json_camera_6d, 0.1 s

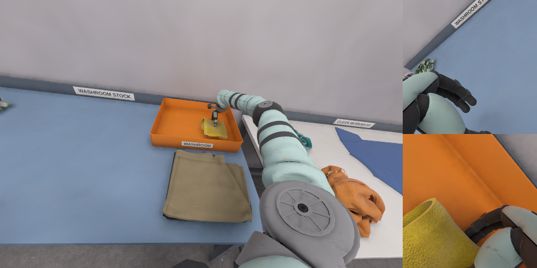R 78 -71 833, -14 88 45, -8 -46 88, 49, tips 13 9 104, 18 70 105, 4 70 105. L -513 135 245, -15 74 65, 45 64 -62, 37, tips 13 -14 104, 18 -64 105, 3 -64 105. Base. Head -43 32. Camera 1298, 15 -75 -65
{"right": {"position": [0.078, -0.071, 0.833], "rotation": [-0.987, -0.088, -0.132, -0.077, -0.461, 0.884], "gripper": 0.049, "thumb": [0.013, 0.009, 0.104], "index": [0.018, 0.070, 0.105], "middle": [0.004, 0.070, 0.105]}, "left": {"position": [-0.513, 0.135, 0.245], "rotation": [0.878, -0.202, 0.434, 0.454, 0.636, -0.624], "gripper": 0.037, "thumb": [0.013, -0.014, 0.104], "index": [0.018, -0.064, 0.105], "middle": [0.003, -0.064, 0.105]}, "base": [0.000, 0.000, 0.000], "head": [-0.751, 0.551]}

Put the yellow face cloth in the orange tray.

{"right": {"position": [0.078, -0.069, 0.834], "rotation": [-0.987, -0.087, -0.132, -0.078, -0.458, 0.886], "gripper": 0.044, "thumb": [0.013, 0.014, 0.104], "index": [0.018, 0.065, 0.105], "middle": [0.004, 0.065, 0.105]}, "left": {"position": [-0.513, 0.134, 0.245], "rotation": [0.878, -0.202, 0.433, 0.454, 0.636, -0.624], "gripper": 0.038, "thumb": [0.013, -0.014, 0.104], "index": [0.018, -0.064, 0.105], "middle": [0.003, -0.065, 0.105]}, "base": [0.000, 0.000, 0.000], "head": [-0.750, 0.551]}
